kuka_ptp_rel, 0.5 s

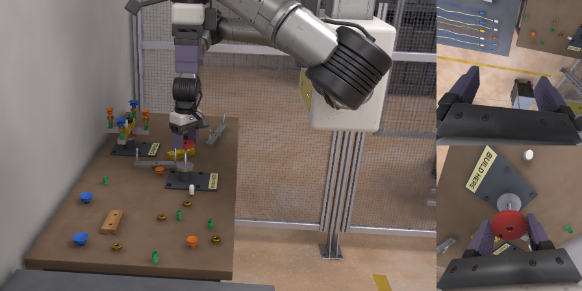R joints 94 26 -118 112 -97 64 -54, 439 -87 995, 0 0 -100, 64 77 0, 57. L joints 151 72 -119 106 115 -114 34, 380 440 1387, 0 0 -100, 0 -100 0, 94. Torso joints 442. Base. Camera 299 1301 1592, 2 -92 -40, -100 -4 4

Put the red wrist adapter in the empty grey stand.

R: PTP_REL {A1 -3.41, A2 -0.82, A3 -1.36, A4 -2.09, A5 -3.34, A6 -1.80, A7 0.41}
R: GRIP(47.2)
